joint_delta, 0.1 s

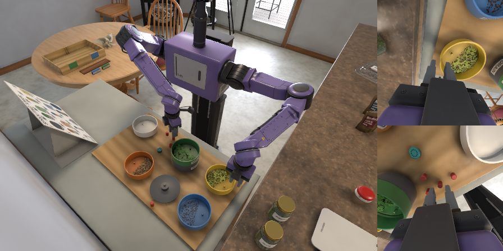R joints 125 -4 59 98 -34 -68 129, 386 84 69, 0 0 -100, -50 -87 0, 26. L joints 150 76 24 101 -50 -98 46, 459 460 89, 0 0 -100, 0 -100 0, 24. Torso joints 749. Base. Camera 930 533 878, -57 -38 -73, -57 82 2

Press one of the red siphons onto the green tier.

R484488482499479528496500 B500500500
